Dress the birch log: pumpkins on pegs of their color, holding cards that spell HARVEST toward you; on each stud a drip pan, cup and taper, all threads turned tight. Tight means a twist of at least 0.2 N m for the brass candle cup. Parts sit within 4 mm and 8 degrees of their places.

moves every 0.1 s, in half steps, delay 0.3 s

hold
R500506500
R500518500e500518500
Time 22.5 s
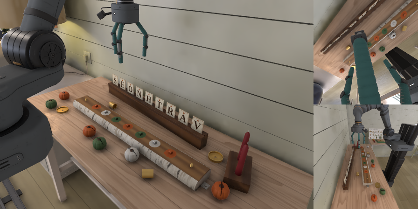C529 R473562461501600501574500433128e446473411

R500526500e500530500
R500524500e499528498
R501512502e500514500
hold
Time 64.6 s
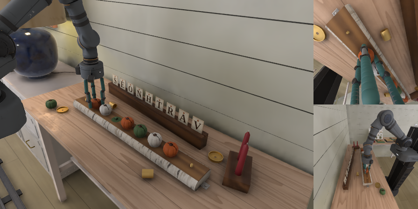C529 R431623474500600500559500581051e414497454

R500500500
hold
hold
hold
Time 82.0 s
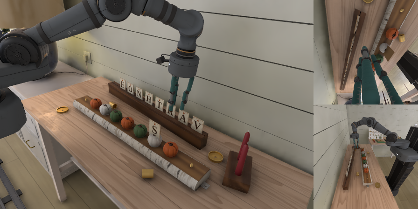C529 R522598428493600505524507403036e472511414

R507506505
hold
hold
R505524502
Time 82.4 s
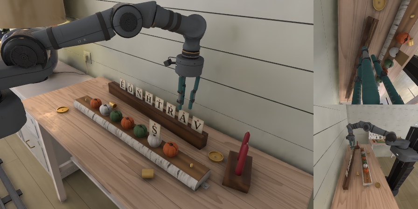C529 R532603438499600500522500402035e477521420

R507544501
R505550497
R501544497500500500472
R498534496
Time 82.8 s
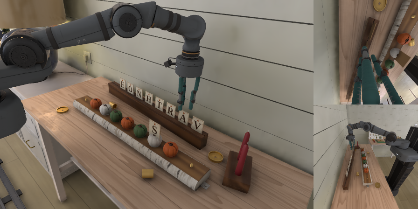C529 R533603438500600500521500402035e477523420

R500522500
R500512500
hold
hold
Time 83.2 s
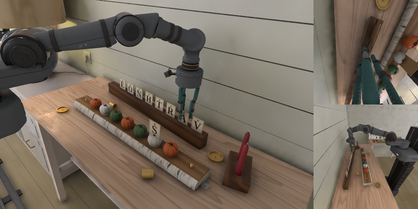C529 R533614438500600500522500402031e478528420

hold
hold
hold
R496472502
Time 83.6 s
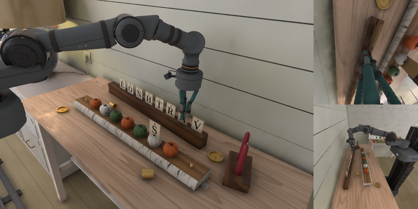C529 R533616438500600500522500402007e478529420

R488444504
R457440512500498500500e458440518
R422454520500496500500e429426529
R400472529
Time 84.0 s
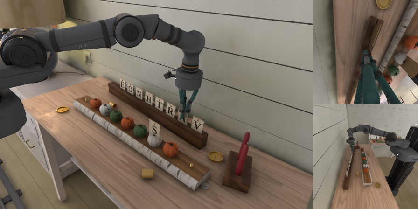C529 R533614438500600500522500402007e478527420

R394488528498498501500
R395496525
R395496525498498501500
R393496529498496501500
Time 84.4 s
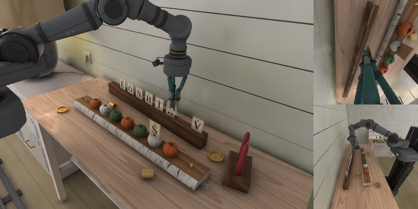C529 R518603442501600501524501403007e464512425

R393496529
R396498527497498504500
R398498526
R397496528499498503500
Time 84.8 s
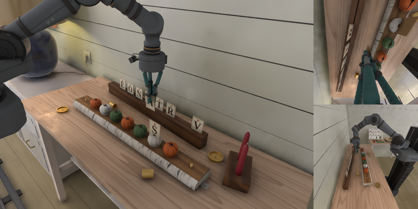C529 R495602448501600501526501403007e445500430

R395496529498496501500
R396496527498496501500
R401500527
R418510521501498502500e446494509
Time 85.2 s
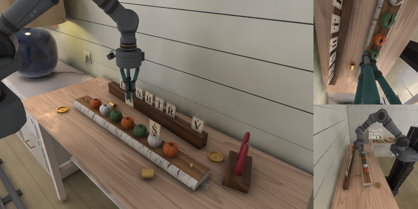C529 R472602455500600501527500404007e429493434

R438518515e461502508
R468512508e482504505
R492504502498500501500
hold
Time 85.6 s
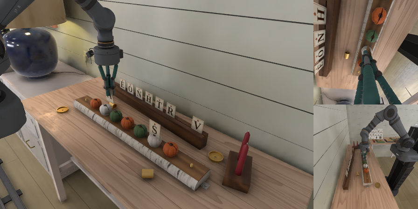C529 R451602460501600501529500404007e413489436

hold
R498508501500502500500
R498518501500506500500
R498520501
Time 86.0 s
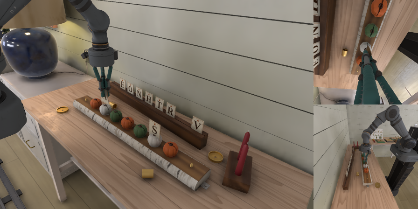C529 R447604461500600500529500404007e411490437

R500518500500502500500
hold
hold
R500500500
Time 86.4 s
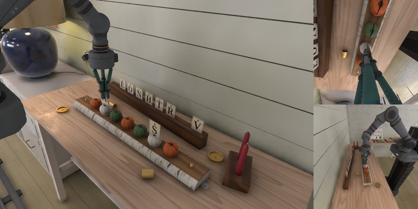C529 R447607462500600500527500404007e412491438

hold
R500502500
R500508500
R500514500500500500507
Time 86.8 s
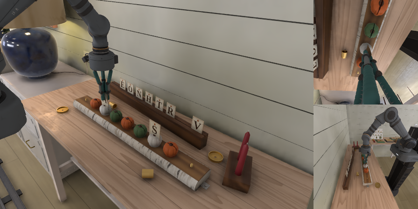C529 R447608461500600500527500404007e412492438

hold
hold
hold
hold
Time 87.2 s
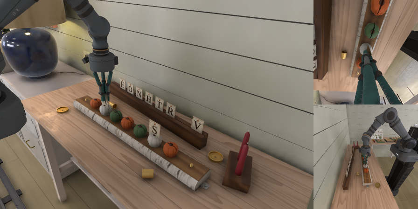C529 R446609461500600500527500404007e413493439

hold
R500472500500500500511
R500444504
R505434527501502502500
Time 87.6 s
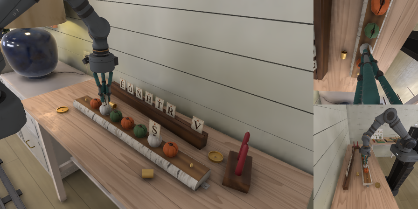C529 R447610461500600500527500404014e413493439

R511442553502502504515
R517466582502502504500
R519492599505502504500
R520506603
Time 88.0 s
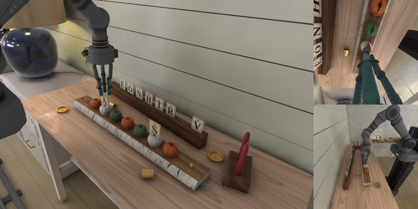C529 R447600464500600501526501403025e410488438

R522510604504502503500
R522512604504502503500
R522514604505502502500
R520514605506502503500
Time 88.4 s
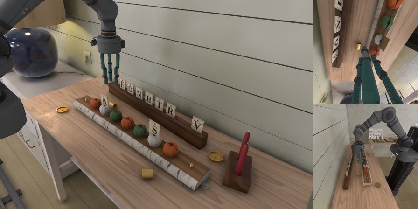C529 R451596484497600502525503403036e415493447

R520514600506502503500
R517522582505502502500
R512528560505502502500
R506518533
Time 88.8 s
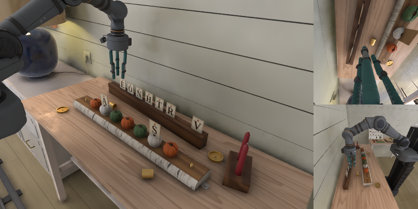C529 R455598506495600504523505403036e423507460

hold
hold
hold
R503524505
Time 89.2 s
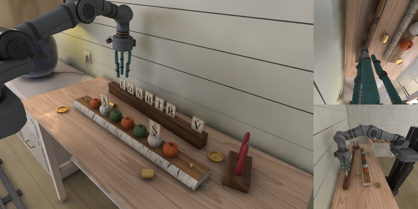C529 R458603519494600505522507403036e430520467

R504546507
R500552504
R497544499500500500471
R496532497
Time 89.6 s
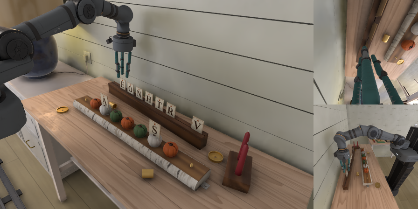C529 R458605520494600507522508403036e430522467

R499522498
R503512501
hold
hold
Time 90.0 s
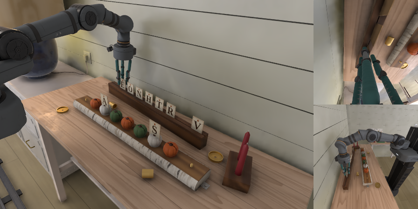C529 R458614520494600506522507403029e430527468

hold
R501470497
R503444489
R515442456500498500500e491440471
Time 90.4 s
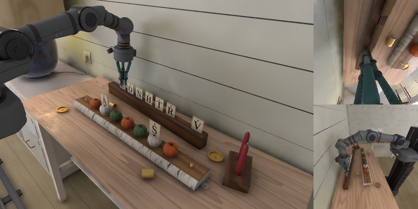C529 R458616520494600506522508403007e430528468

R525456420
R530472404500498500500
R533488398
R535496397498498501500
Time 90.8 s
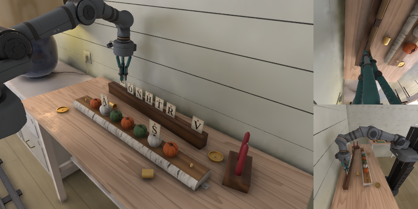C529 R460607516494600507522508403007e429519465

R533498398498496501500
R533498398
R532498396
R533496398498498501500
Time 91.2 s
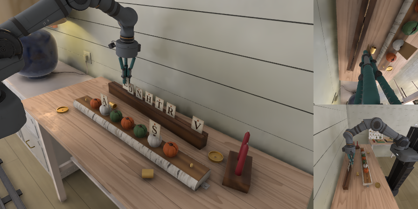C529 R467603494494600507524509403007e430506453

R535496397
R535498397497498499500e520486448
R535498397497496499500e520490448
R533496400e522490449
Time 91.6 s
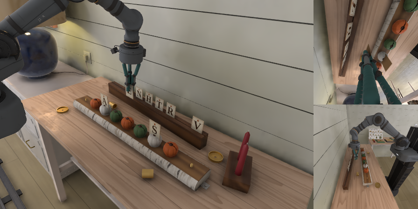C529 R474602471494600507526509404007e434499440

R534498400498498501500e529492448
R535500397e528496446
R534500400500498500500
R527508419500498500500
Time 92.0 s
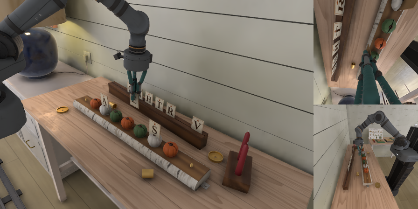C529 R482602448494600507528508404007e439496428

R520518441
R511514469
R502504492
hold
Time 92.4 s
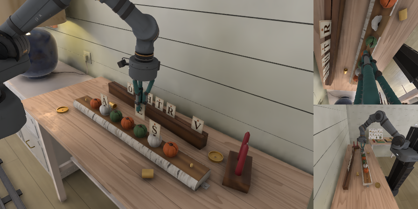C529 R488602428494600507529508405007e445496416

R498500501
R500502500
R497510495500498500500
R493518490500496500500
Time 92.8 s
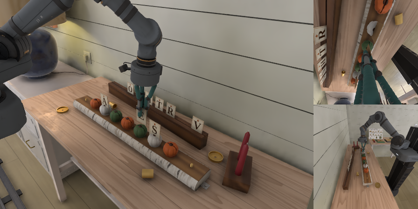C529 R490604423494600506529508405007e446497414

R493520492
R498516496
R500508500
R501502502
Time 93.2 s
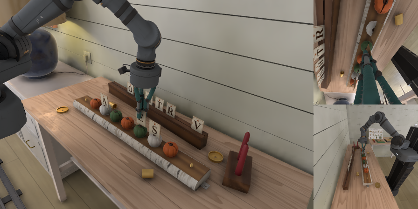C529 R489606422493600506531508405007e447497414

hold
R500500500
R500502500
R500508500
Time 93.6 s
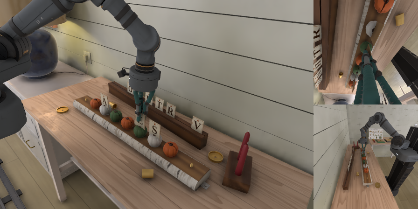C529 R489608421493600506531508405007e447498414

R500514500500500500507
hold
hold
hold
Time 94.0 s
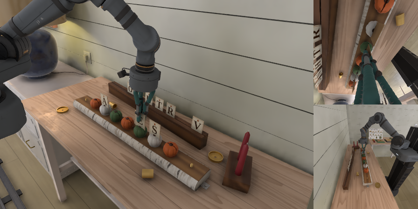C529 R489609421493600506531508405007e448499414

hold
hold
R500474500500500500511
R502448504
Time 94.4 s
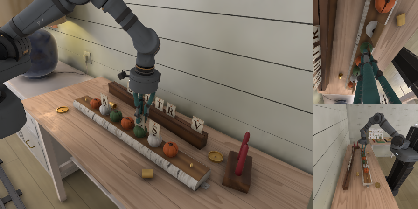C529 R489610421493600506531508405015e448499414

R516436516499502498500
R533442532496504497515
R553466551495506498500
R567492564496506497500
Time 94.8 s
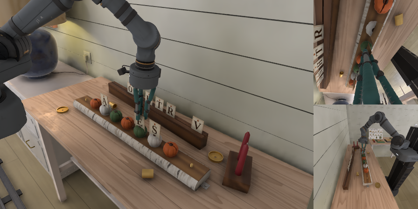C529 R489605422494600506531508405021e446496414

R571508568496506497500
R569514569498506496500
R569516569497504495500
R568518566497504495500
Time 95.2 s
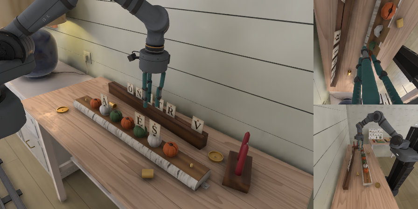C529 R498596430496600504528505404036e450497420

R555524555500504496500
R541528537500504496500
R521518518
hold
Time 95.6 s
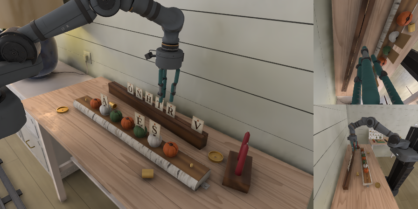C529 R515599447498600500524501403036e463510428

hold
hold
R505524502
R508546502
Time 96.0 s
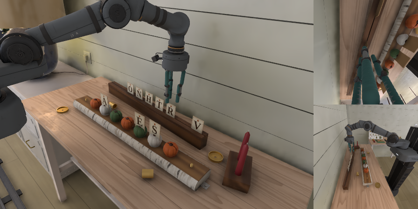C529 R520603452499600500522500402036e467517430

R504552500e502534504
R499544498502500499471
R496532497
R497522499
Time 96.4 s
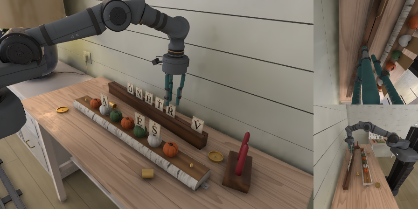C529 R521608452499600500522500402036e468520430

R502512499
hold
hold
hold
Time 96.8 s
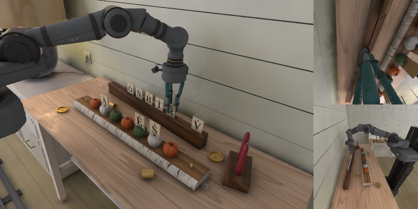C529 R520615452500600501522501402020e468524431

hold
R497476499
R488454499
R456454499500498500500
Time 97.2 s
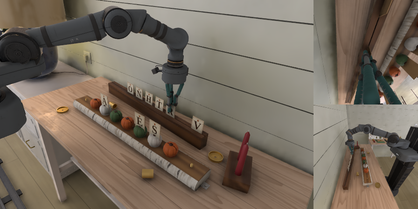C529 R521616452500600501522501402007e468525431

R423466496498496501500
R405478497
R400486495498498501500
R402488492498496501500
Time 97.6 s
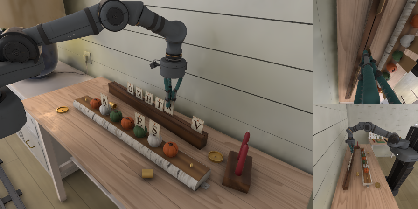C529 R517609451500600501522501403007e464517431

R403488493498496501500
R401490494499496503500e422464499
R400490495499496503500
R401490494498496501500
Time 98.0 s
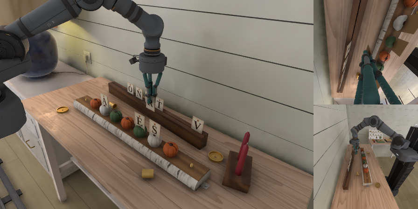C529 R495605450501600501525500403007e446503432

R408494493
R425504495498498501500
R444512496499498503500
R471510497
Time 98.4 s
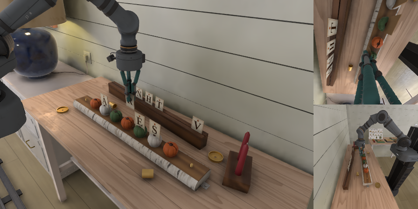C529 R474602449501600501528501404007e428495431

R493504499
hold
hold
R499510498
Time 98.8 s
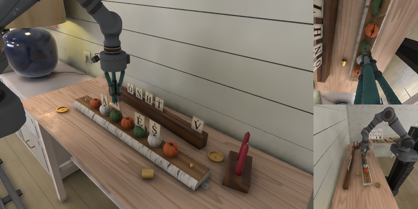C529 R461604448501600501529501404007e420491430

R496520497
R496522497
R499516498
R500510500
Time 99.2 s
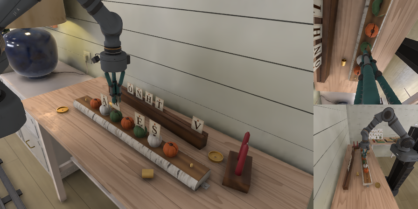C529 R461605448500600501529501404007e420492430

hold
hold
hold
R500506500
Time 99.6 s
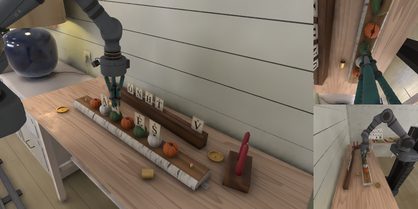C529 R461608448500600501529501404007e421494431

R500514500500500500507
hold
hold
hold
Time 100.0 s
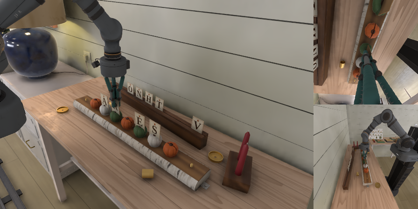C529 R461609448500600501529501404007e422494431

hold
hold
R500470500500500500511
R505442502
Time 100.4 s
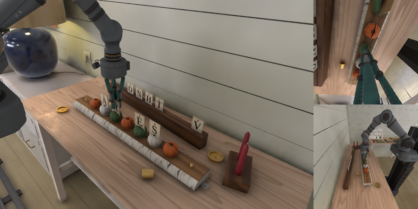C529 R461610448500600501529501404014e422495431

R531434511500502500500
R560444522498504501517
R586470533498506501500
R600496537
